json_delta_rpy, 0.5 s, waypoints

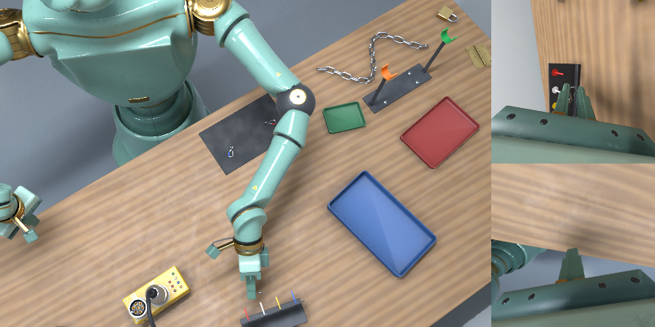R 506 -267 105, -1 -1 -100, 75 -66 0, 0. L 750 242 78, 74 -6 -67, -67 6 -74, 14. Base. Camera 829 217 1262, -32 5 -95, 15 99 0

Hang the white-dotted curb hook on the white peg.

{"right": {"position": {"x": -0.1, "y": -0.1, "z": 0.0}}, "left": {"position": {"x": 15.0, "y": -3.4, "z": 1.3}, "grip": 0.11}, "base": {"forward": 0.0, "left": 0.1, "turn_left": 0.0}}
